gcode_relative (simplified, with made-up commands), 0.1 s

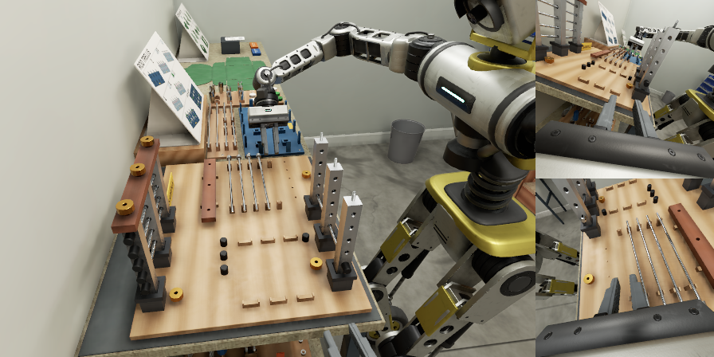R 429 -244 936, 0 71 -71, 100 0 0, 18. L 396 312 933, 9 -98 -17, -99 -11 12, 29. Base. Camera 538 584 1419, -10 -82 -57, -99 12 -1

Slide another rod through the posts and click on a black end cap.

T1 G91 G1 X8.9 Y-16.7 Z-3.0
T2 G91 G1 X8.1 Y-6.8 Z-1.6 A2.9 B1.9 C1.8 S29.1
